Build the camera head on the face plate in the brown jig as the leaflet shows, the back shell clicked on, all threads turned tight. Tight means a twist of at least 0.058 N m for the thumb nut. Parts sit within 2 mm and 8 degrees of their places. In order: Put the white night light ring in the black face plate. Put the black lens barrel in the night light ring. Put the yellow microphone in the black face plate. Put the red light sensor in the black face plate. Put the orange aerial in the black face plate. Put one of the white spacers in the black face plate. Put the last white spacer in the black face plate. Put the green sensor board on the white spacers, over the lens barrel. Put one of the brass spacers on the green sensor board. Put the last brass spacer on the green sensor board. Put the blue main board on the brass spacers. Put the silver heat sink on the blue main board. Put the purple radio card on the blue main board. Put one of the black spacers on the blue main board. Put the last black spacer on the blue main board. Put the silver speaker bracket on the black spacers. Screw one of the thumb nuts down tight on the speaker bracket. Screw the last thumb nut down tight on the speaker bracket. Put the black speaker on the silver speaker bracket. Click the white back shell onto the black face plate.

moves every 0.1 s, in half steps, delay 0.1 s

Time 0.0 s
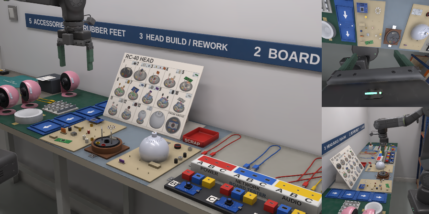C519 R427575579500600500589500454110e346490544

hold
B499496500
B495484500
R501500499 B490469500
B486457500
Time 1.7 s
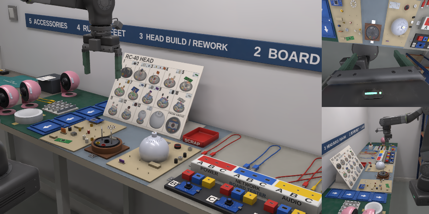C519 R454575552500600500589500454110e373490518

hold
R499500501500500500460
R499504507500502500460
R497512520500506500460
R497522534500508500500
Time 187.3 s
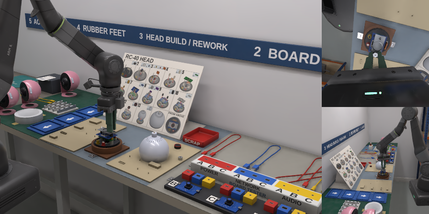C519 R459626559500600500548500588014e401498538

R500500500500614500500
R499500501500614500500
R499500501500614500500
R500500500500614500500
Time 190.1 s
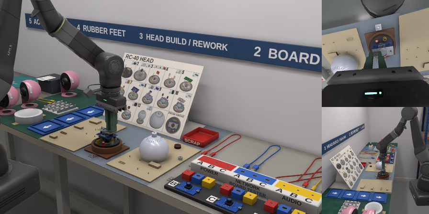C519 R459626559500600500428500569014e401499538

R499500499
hold
hold
R497498500501492499500
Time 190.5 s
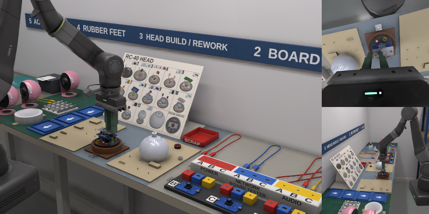C519 R459626559500600499428500569021e401499538

R497498500501452499500
R499498499500408500500
R500500500499390501500
R500500500500386500500
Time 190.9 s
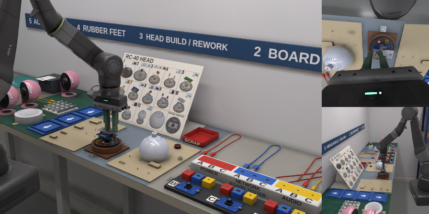C519 R459626559500600500404500529021e401499538

R497498500500386500500
R496498499500388500500
R497498500500386500500
R500498500500386500500
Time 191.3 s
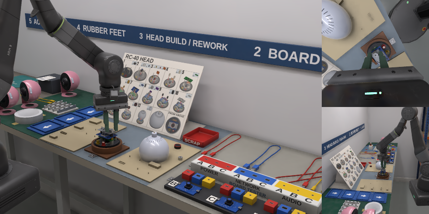C519 R459626559500600500416500445021e401498538

R499500499500386500500
R499500499500386500500
R499498499500388500500
R497498500500388500500
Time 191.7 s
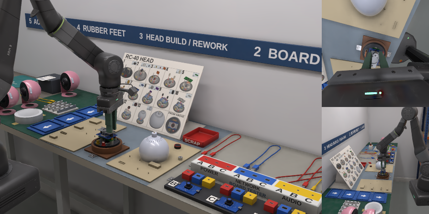C519 R459626559500600500488500401021e401498538

R497498500500386500500
R499500499500386500500
R499500499500386500500
R499498501500386500500
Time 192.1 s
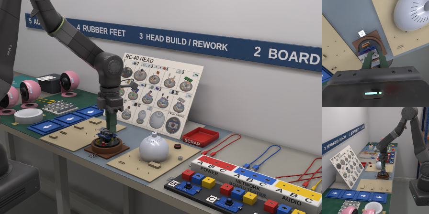C519 R459626558500600500568500427021e401498538

R499498501500386500500
R499498499500386500500
R499498499499388499500
R499498499499388499500
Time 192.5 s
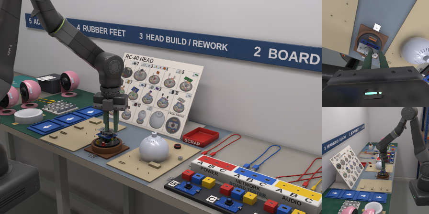C519 R459626559500600500600500506021e401498538

R497500500500386500500
R497500500501386501500
R499498499500386500500
R500498500501394499489
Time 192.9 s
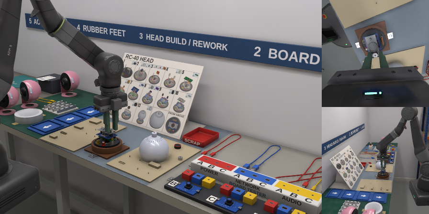C519 R459626559499600500560500580021e401498538

R499498501501436499500
R499498499500478500500
hold
hold
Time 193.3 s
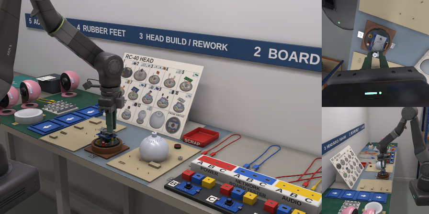C519 R459626559500600500523500597016e401498538

hold
R497500500500508500500
R497500500500550500500
R497500500500594500500
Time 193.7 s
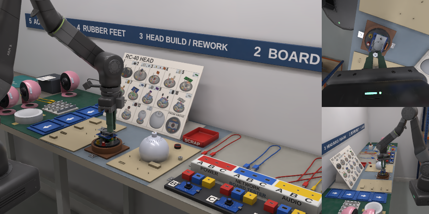C519 R459626559500600500531500595014e401498537

R497502500500612500500
R500502500500614500500
R500502500500616500500
R500502500500616500500
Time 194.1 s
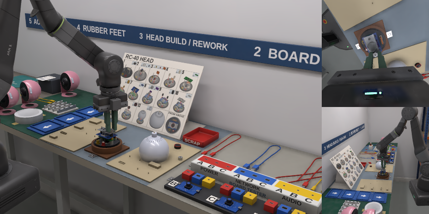C519 R459626558500600500592500540014e401498538

R499502501500616500500
R500502500500616500500
R500502500500614500500
R500502500500616500500
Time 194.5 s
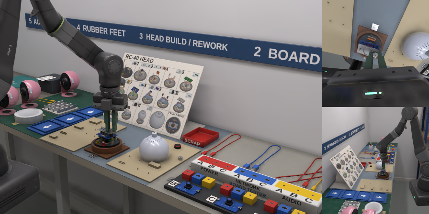C519 R459626558500600500589500454014e401498538

R500502500500616500500
R500502500500616500500
R500502500500616500500
R500502500499616499500
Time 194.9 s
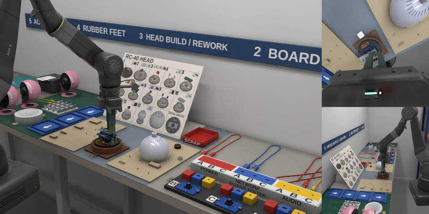C519 R459626559500600500520500402014e401498538

R500502500499614499500
R500500500500614500500
R501500499500616500500
R501502499500616500500
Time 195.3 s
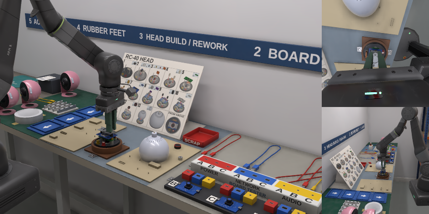C519 R459626559499600500437500423014e401499538

R499502499499616499500
R499502499499614499500
R499502499500602500500
R500500500501586499500
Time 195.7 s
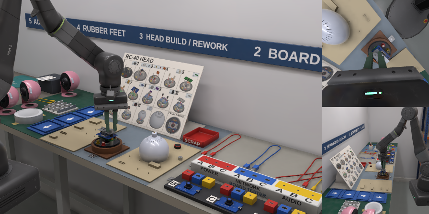C519 R459626559500600500400500498014e401499538

R500500500499572499500
R500500500500558500500
R500500500500532500500
hold
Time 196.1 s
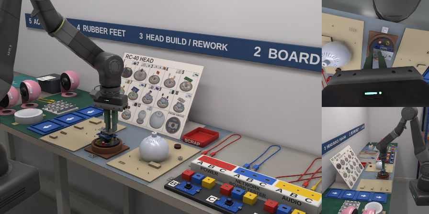C519 R459626559499600500411499545015e401499538

R499500499
R499500499501502499500
hold
hold
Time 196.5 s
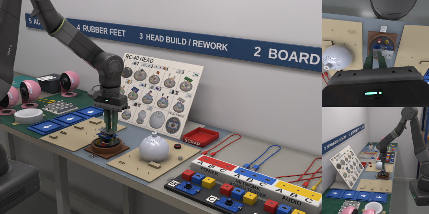C519 R459626559500600500412500547015e401498538

hold
R499500499500500500510
R499500499500500500506
hold
hold
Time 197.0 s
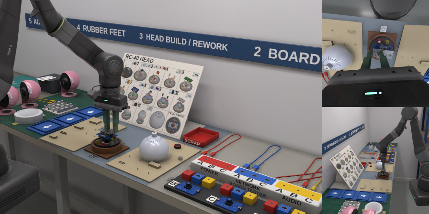C519 R459626559500600501412500547021e401498538

hold
hold
R499496501
R499490501
R501472499499496499500
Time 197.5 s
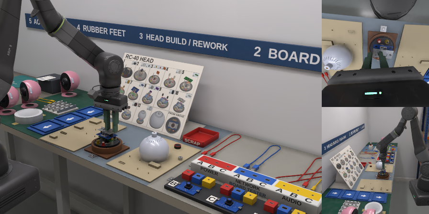C519 R459625559500600500412500547021e401498537

R507444496499490499500
R527432490500468500500
R558444482500436500500
R579470478500414500504
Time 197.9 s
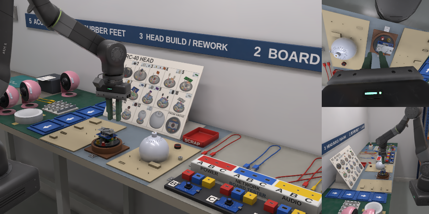C519 R466613556501600500402500522021e398496533

R586496476499406501500
R586512474499404501500
R586518474500402500500
R586520474501402499500
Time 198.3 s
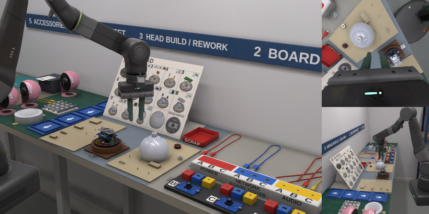C519 R486614551499600500413499451025e412502534

R585520475501402499500
R585522475500402500500
R585526475499402499500
R581542476500406497500
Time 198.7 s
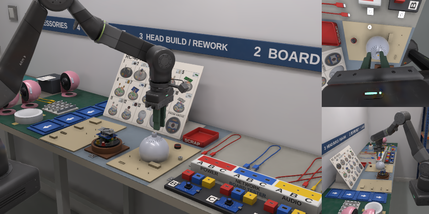C519 R506620545499600500470500405025e428512535

R576566478501414499500
R558580482500434500500
R530578490499462499500
R509556497500484497500
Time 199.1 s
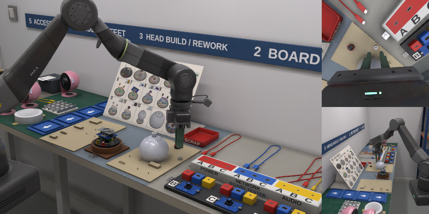C519 R519636542499600500519500402025e442525536

R501528499
R499508499
hold
R497498500
